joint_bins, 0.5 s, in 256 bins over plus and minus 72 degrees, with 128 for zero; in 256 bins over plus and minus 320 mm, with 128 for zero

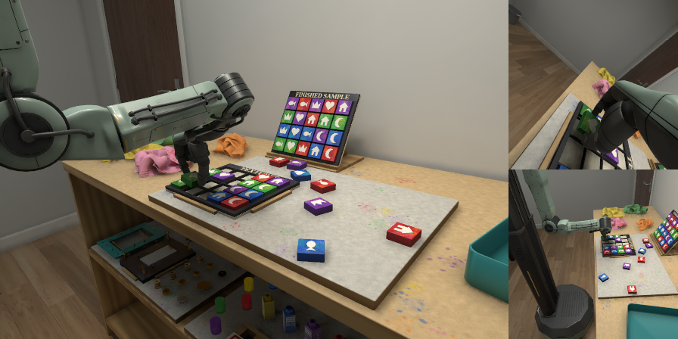R joints 10 -4 102 50 -97 -93, 434 108 73, 11 20 -97, 2 98 21, 24, tips 19 27 149, 20 86 150, 8 53 80, -13 50 71. Torso joints 798. Base. Camera -26 -542 348, 68 65 -33, 68 -73 -5

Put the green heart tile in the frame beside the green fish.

129 129 122 128 130 124 20 128 128 128 128 128 128 128 128 128 128 128 128 128 128 128 128
